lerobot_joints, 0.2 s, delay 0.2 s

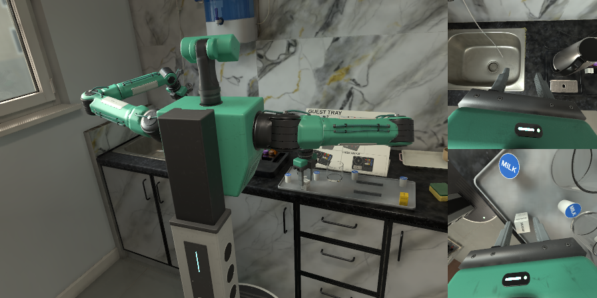R joints 76 61 -102 132 68 -77 11, 394 -252 46, 0 0 -100, 89 -46 0, 46. L joints 134 78 -121 116 81 -68 24, 581 431 345, 59 -1 -81, -22 -96 -15, 56. Torso joints 662. Base. Camera -943 -517 804, 83 40 -39, 40 -91 -10
{"right_j1.pos": 75.9, "right_j2.pos": 61.3, "right_j3.pos": -102.1, "right_j4.pos": 131.8, "right_j5.pos": 67.8, "right_j6.pos": -76.6, "right_j7.pos": 11.2, "right_grip.pos": 42, "left_j1.pos": 134.3, "left_j2.pos": 77.7, "left_j3.pos": -121.4, "left_j4.pos": 116.3, "left_j5.pos": 81.2, "left_j6.pos": -68.0, "left_j7.pos": 24.2, "left_grip.pos": 51, "t1.pos": 662.1, "forward.pos": 0.0, "left.pos": 0.0, "turn_left.pos": 0.0}

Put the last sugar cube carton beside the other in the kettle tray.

{"right_j1.pos": 75.7, "right_j2.pos": 61.2, "right_j3.pos": -102.2, "right_j4.pos": 131.7, "right_j5.pos": 67.6, "right_j6.pos": -76.6, "right_j7.pos": 11.2, "right_grip.pos": 24, "left_j1.pos": 134.3, "left_j2.pos": 77.7, "left_j3.pos": -121.5, "left_j4.pos": 116.3, "left_j5.pos": 81.2, "left_j6.pos": -68.0, "left_j7.pos": 24.2, "left_grip.pos": 51, "t1.pos": 662.2, "forward.pos": 0.0, "left.pos": -0.1, "turn_left.pos": 0.0}
